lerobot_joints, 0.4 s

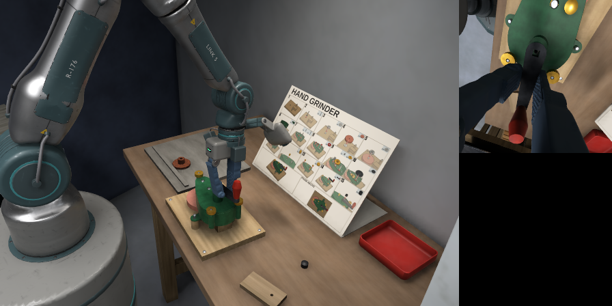R joints 22 26 123 -14 38 99, 404 -188 146, -16 -9 -98, 93 -35 -12, 20. Torso joints 257. Base. Camera -213 -674 759, 66 52 -54, 62 -78 1
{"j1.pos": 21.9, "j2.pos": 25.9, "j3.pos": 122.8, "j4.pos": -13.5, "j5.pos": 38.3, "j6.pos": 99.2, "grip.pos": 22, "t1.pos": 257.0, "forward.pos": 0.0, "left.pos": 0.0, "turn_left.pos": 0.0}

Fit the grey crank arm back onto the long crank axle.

{"j1.pos": 21.9, "j2.pos": 27.2, "j3.pos": 122.7, "j4.pos": -13.7, "j5.pos": 37.4, "j6.pos": 99.5, "grip.pos": 11, "t1.pos": 257.0, "forward.pos": 0.1, "left.pos": -0.2, "turn_left.pos": 0.0}
